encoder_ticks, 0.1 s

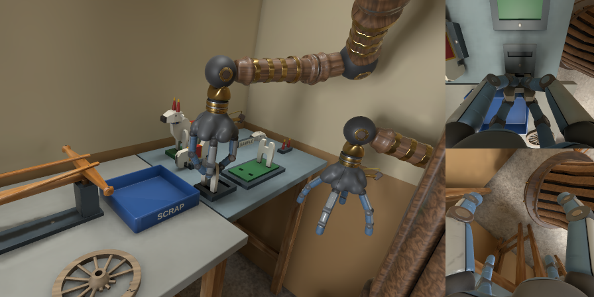R joints 49 22 -117 113 20 -102 -68, 339 58 787, 0 -1 -100, -79 62 0, 195, tips 0 -110 179, 109 0 179, 0 109 179, -109 0 179. L joints -30 67 122 133 -51 -85 -21, 328 462 903, 0 0 -100, 3 -100 0, 15, tips 0 17 179, 17 1 177, -2 -18 178, -19 -2 178. Torso joints 468. Base. Camera -377 456 1273, 92 -3 -39, 2 -99 11
2611,2300,716,3333,2272,887,1272,195,0,-110,179,109,0,179,0,109,179,-109,0,179,1709,2807,3441,3564,1471,1078,1814,15,0,17,179,17,1,177,-2,-18,178,-19,-2,178,468,0,0,2048

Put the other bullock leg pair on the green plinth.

2611,2300,716,3333,2272,888,1272,195,0,-110,179,109,0,179,0,109,179,-109,0,179,1708,2808,3440,3566,1470,1078,1813,0,0,9,174,9,-2,174,1,-6,172,-7,2,173,468,0,0,2048
